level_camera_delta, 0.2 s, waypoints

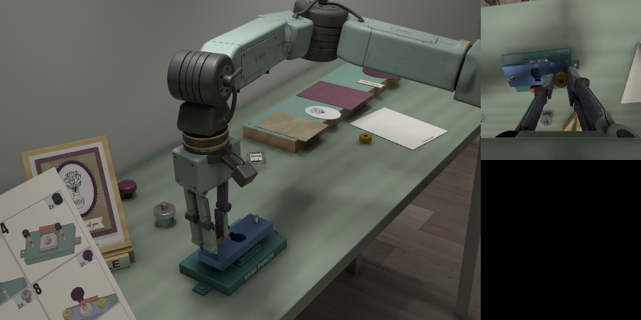R -65 575 824, 0 100 0, -69 0 -72, 23. Base. Camera 660, -2 48 88, 100 4 0

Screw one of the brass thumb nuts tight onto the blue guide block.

R501501498500500500492 B500500500
